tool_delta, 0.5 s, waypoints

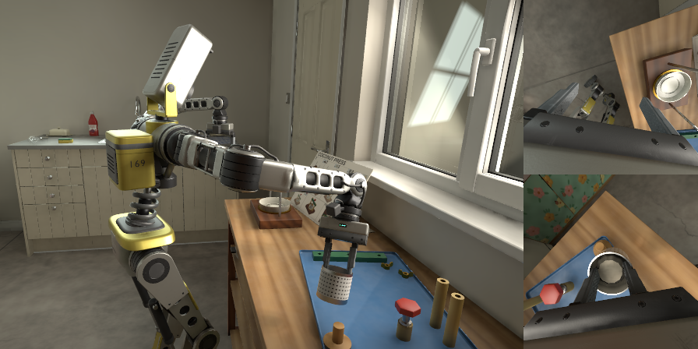R 186 404 701, -18 89 -43, -92 0 39, 43. L -183 266 1513, 0 100 0, 94 0 -33, 110. Base. Camera 546, 1 24 97, 100 -3 0

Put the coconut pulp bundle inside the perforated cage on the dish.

R493505490500500500503 L500500499 B500500500
